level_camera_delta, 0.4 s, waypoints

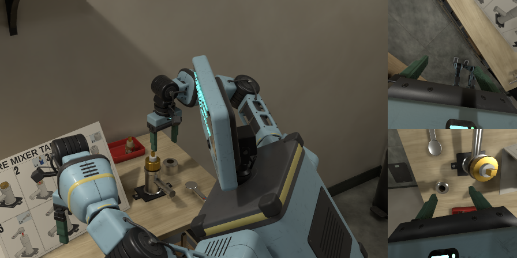R -57 1008 1562, 0 100 0, -75 0 -66, 76. L -246 900 1022, 0 100 0, 33 0 94, 110. Base. Camera 1157, 2 52 85, 100 -4 0

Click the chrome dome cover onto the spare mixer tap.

R518554539500408500500 B499500500
